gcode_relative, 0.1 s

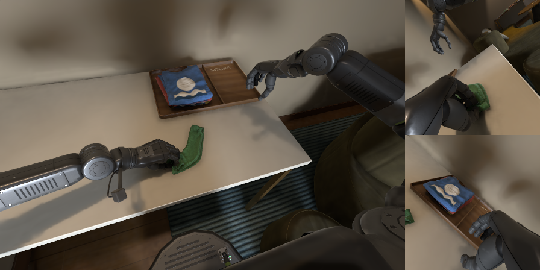R 503 -318 954, 8 9 -99, 97 21 10, 43, tips 15 18 124, 21 76 125, 4 76 125, -13 76 122, -28 79 109. L 388 8 800, 7 -40 -92, -16 90 -40, 3, tips 16 -42 120, 21 -59 123, 4 -63 124, -12 -61 122, -28 -62 109. Base. Head -17 49. Camera 109 16 1326, 56 -22 -80, -30 -95 5

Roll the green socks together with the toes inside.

T1 G91 G1 X0.0 Y0.0 Z0.0 A0.0 B0.0 C0.0 S43.1
T2 G91 G1 X-0.6 Y-0.8 Z0.1 A-1.0 B-0.1 C-0.1 S0.0
T2 M100 (thumb) -0.1 -1.7 0.0
T2 M100 (index) 0.1 1.2 0.1
T2 M100 (little) -0.1 1.6 -0.1
